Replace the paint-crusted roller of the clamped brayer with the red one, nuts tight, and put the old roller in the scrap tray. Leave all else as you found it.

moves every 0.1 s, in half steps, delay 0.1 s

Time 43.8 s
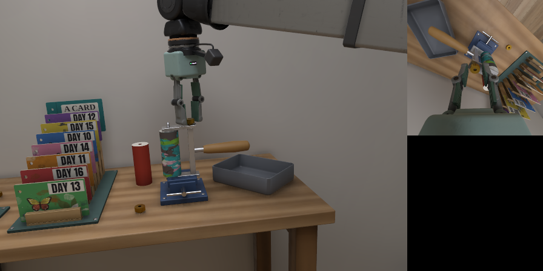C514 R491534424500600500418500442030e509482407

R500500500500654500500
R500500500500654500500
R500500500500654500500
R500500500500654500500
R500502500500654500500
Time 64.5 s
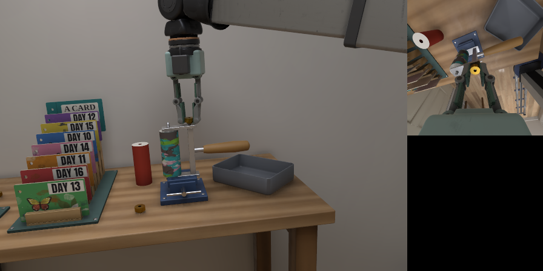C514 R491534424500600500600500501020e510482408

R500496500500410500500
R500498500500446500500
R500500500
hold
hold
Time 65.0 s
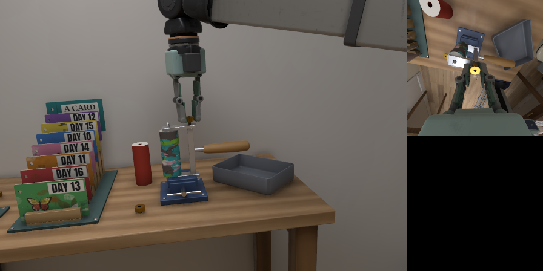C514 R491533424500600500592500539020e510481408

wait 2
R500490500
R499478502500502500500
R500462511500510500500
R500452524500520500500
R500458548500532500500
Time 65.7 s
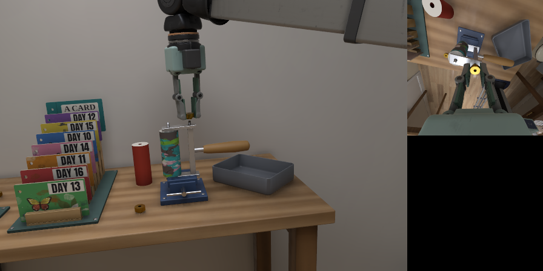C514 R491530424500600500593500538020e509477409

R500474568500542500500
R500504574500548500500
R499530572501550498500
R499554561501550498500
R501568551501550498500
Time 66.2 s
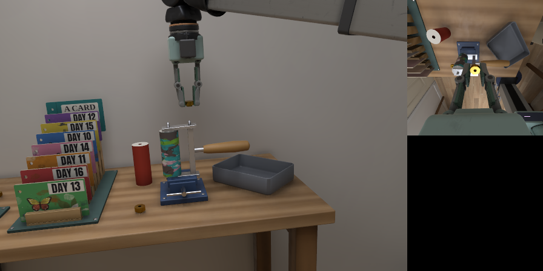C514 R491528437500600500600500510020e508478421

R501580542502550501500
R501588538502550501500
R501594533502552501500
R500596530500552500500
R501598527500552500500
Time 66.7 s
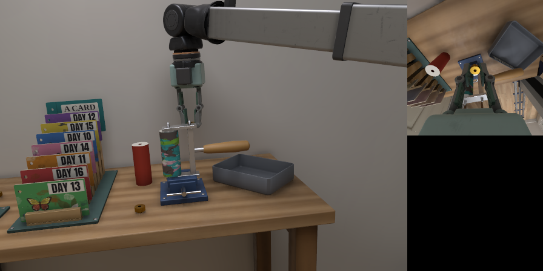C514 R491545445500600500597500475020e508493428

R499600526500550500500
R499602526500550500500
R500600524500548500500
R500592520500540500500
R501578513502528501500
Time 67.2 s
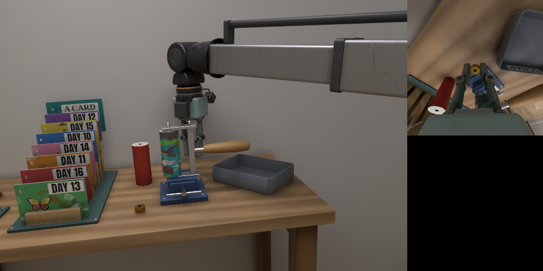C514 R491564450500600500583500444020e508510433

R499558508502516501500
R500540504
hold
R500510500
hold
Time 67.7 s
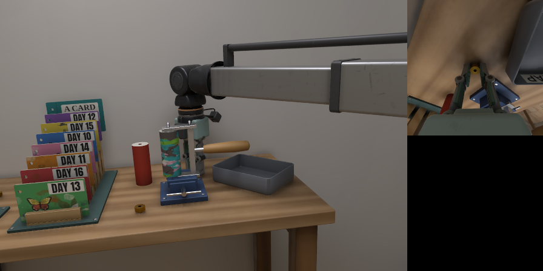C514 R491574451500600501577500436020e508517433

hold
R500504500498500499517
hold
hold
hold
hold
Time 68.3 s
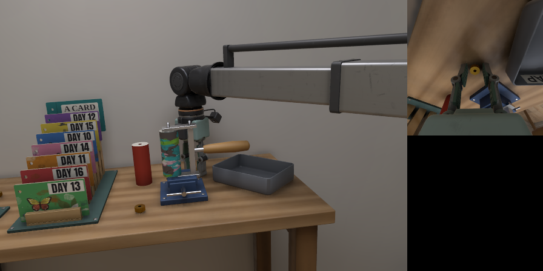C514 R491574451500600500577500436037e508518433

hold
R500496500
R500484500
R499462497500502500500
R499432493500508500500
R498406486500518500500
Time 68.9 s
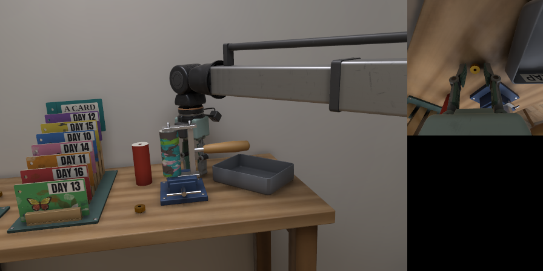C514 R491571451500600500577500436037e508513433

R495388476500530500500
R492378468500540500500
R491374461500546500500
R491376457500548500500
R493380453500548500500
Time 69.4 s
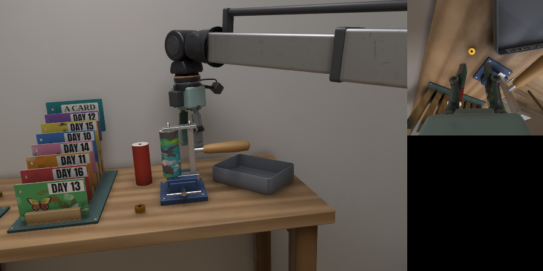C514 R489549446500600500561500420037e507493428

R491390446500548500500
R488402438500550500500
R484428423500550500500
R481462406500548500500
R483500411500544500500
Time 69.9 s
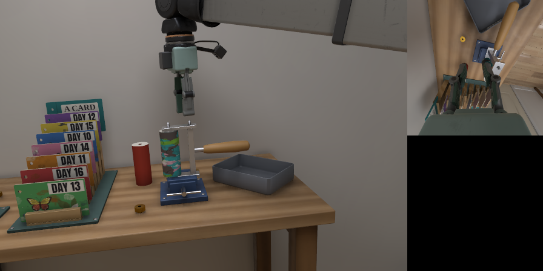C514 R487529434500600500531500405037e505477416

R485532430500534500500
R492546459500522500500
R496546480
R497534492
R499520497
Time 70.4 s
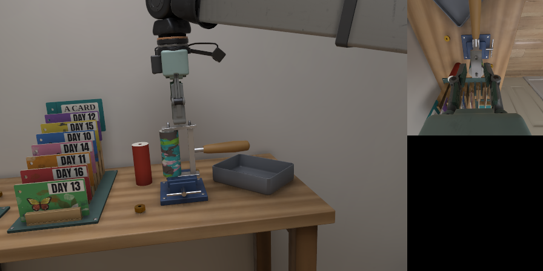C514 R485535423500600501513501401037e504483407

hold
hold
hold
R500500500500500500463
hold
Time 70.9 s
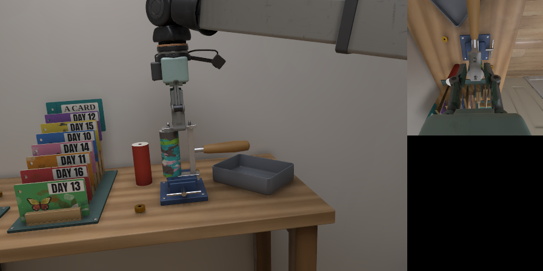C514 R485537423500600500512500401036e504484407

hold
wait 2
R500492500
R500482500
R500470500
R503464499
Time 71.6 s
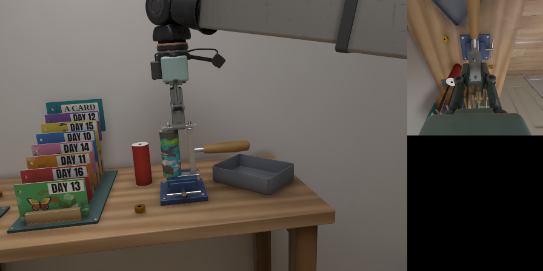C514 R485535423500600500512500401023e504482407

R515456491
R531450481
R564458461
R589476443
R601518436
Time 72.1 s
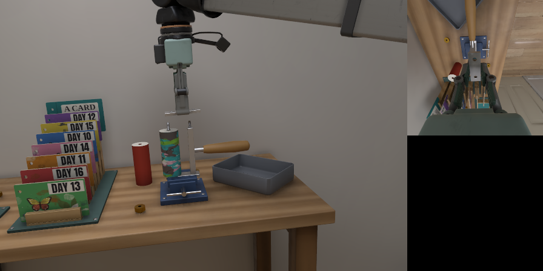C514 R491527419500600500512500401023e511475402

R596554438
R577592451
R558618464
R542634475
R530640483
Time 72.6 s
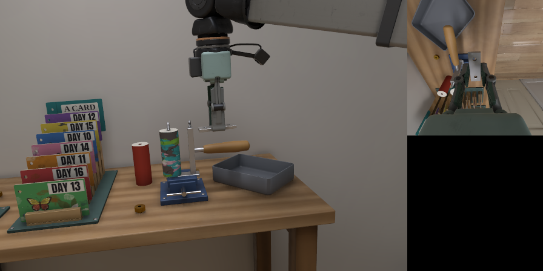C514 R507540409500600500512500401023e526490392

R522642486
R518638488
R516618489
R512594492
R506566496
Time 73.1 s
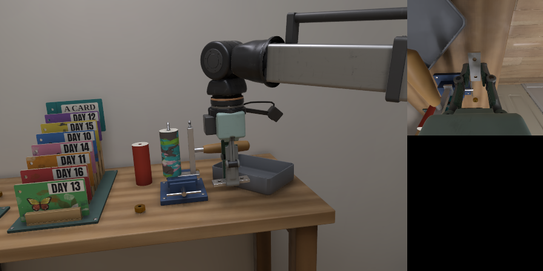C514 R511567406500600500512500401023e530513390

R503544499
hold
hold
R500504500
hold
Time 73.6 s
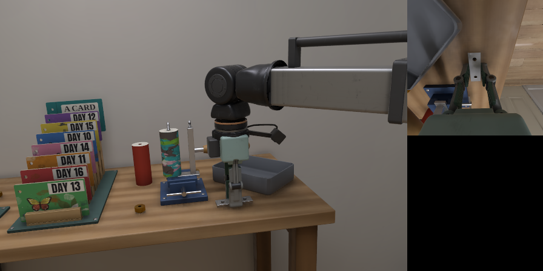C514 R512574406500600500512500401023e531517390

hold
R500504500500500500530
hold
hold
hold
hold
